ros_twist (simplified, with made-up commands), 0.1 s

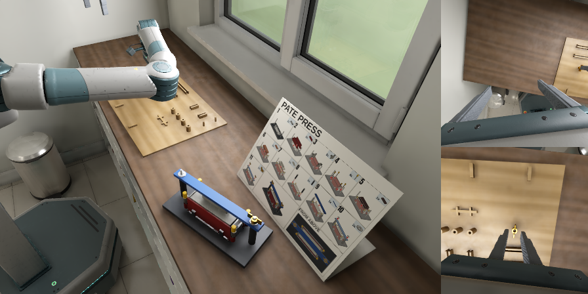R 638 -153 57, -1 0 -100, 39 92 -1, 33. L 676 258 292, 0 0 -100, 0 -100 0, 128. Base. Camera -72 -1119 795, 56 48 -68, 65 -76 0

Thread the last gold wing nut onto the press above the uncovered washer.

right_twist: {linear: {x: 0.000, y: 0.000, z: 0.000}, angular: {x: 0.00, y: 0.00, z: 0.00}}
right_gripper: {position: 0.033}
left_twist: {linear: {x: 0.000, y: 0.000, z: 0.000}, angular: {x: 0.00, y: 0.00, z: 0.00}}
left_gripper: {position: 0.128}
cmd_vel: {linear: {x: 0.000, y: 0.000}, angular: {z: 0.00}}
